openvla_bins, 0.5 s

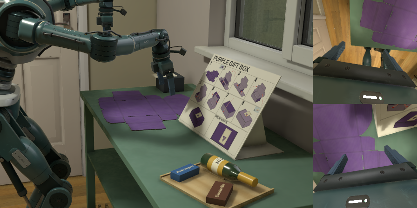R 42 -69 1819, 16 88 45, 34 38 -86, 110. L -230 -291 2120, -2 96 28, 21 28 -94, 110. Base. Camera 581, 2 -96 -28

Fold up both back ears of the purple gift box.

110 140 126 110 135 168 255 128 128 128 128 128 128 255 128 128 128
